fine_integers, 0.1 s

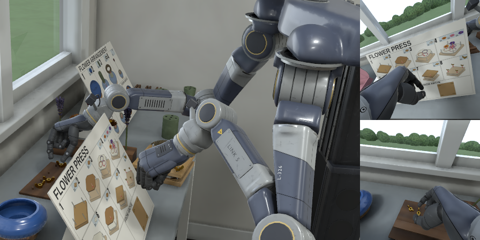R 635 -153 96, 20 49 -85, 95 -32 4, 11, tips 15 28 124, 15 66 126, 6 43 74, -10 40 66, -21 39 59. L 360 113 176, 4 -25 -97, -98 -17 0, 0, tips 14 -38 125, 16 -55 126, 6 -43 74, -10 -40 66, -22 -39 60. Base. Camera 355 1092 730, -4 -93 -37, -100 1 9
63522,-15264,9620,-22406,-16271,-6758,1134,1511,2821,12425,1533,6583,12577,638,4327,7392,-1020,4012,6584,-2124,3910,5926,35973,11335,17604,22676,-19010,2959,0,1446,-3796,12485,1606,-5533,12573,609,-4319,7395,-998,-4010,6590,-2166,-3922,5974,0,0,0

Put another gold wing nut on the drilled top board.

65520,-15109,7442,-23574,-14458,-7142,1082,1496,2749,12424,1441,6546,12572,632,4295,7374,-1026,4003,6585,-2158,3896,5941,35964,11314,17596,22671,-19010,2959,0,1457,-3775,12465,1544,-5537,12568,608,-4314,7399,-1003,-4009,6594,-2144,-3924,5985,-2,-8,0
